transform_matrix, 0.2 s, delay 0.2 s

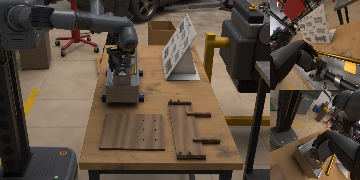R 520 -272 187, -2 6 -100, -42 90 7, 20, tips 17 28 123, 25 65 125, 6 65 125, -13 40 67. L 576 -63 191, 5 5 -100, -64 -76 -7, 20, tips 17 -28 123, 25 -65 125, 6 -65 124, -13 -40 66. Base. Camera 617 -1826 865, 0 89 -45, 100 1 0
right matrix: -0.905 -0.424 -0.023 0.520 -0.425 0.903 0.064 -0.272 -0.006 0.068 -0.998 0.187; gripper: 0.020; thumb: 0.017 0.028 0.123; index: 0.025 0.065 0.125; middle: 0.006 0.065 0.125; ring: -0.013 0.040 0.067
left matrix: 0.765 -0.643 0.048 0.576 -0.645 -0.763 0.052 -0.063 0.003 -0.070 -0.998 0.191; gripper: 0.020; thumb: 0.017 -0.028 0.123; index: 0.025 -0.065 0.125; middle: 0.006 -0.065 0.124; ring: -0.013 -0.040 0.066
base: 0.000 0.000 0.000

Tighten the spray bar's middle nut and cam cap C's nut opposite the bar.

right matrix: -0.906 -0.422 -0.024 0.522 -0.423 0.904 0.061 -0.272 -0.004 0.066 -0.998 0.185; thumb: 0.016 0.029 0.124
left matrix: 0.763 -0.645 0.046 0.579 -0.646 -0.761 0.052 -0.063 0.001 -0.070 -0.998 0.189
